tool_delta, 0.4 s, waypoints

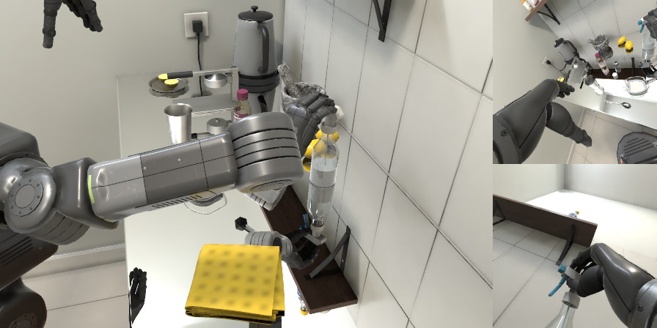R 162 434 871, 72 -2 70, -6 -100 4, 15, tips 15 31 124, 22 61 126, 5 61 125, -12 59 122, -28 57 109. L -331 261 843, 0 100 0, -50 0 -86, 96, tips 15 12 123, 21 -106 124, 4 -106 125, -13 -107 122, -28 -104 102. Camera 622, 0 55 83, 100 0 0

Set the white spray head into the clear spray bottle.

R501491499501500499485t499536483i498476490m500491496r501492497l500501500 L500500500500500500500
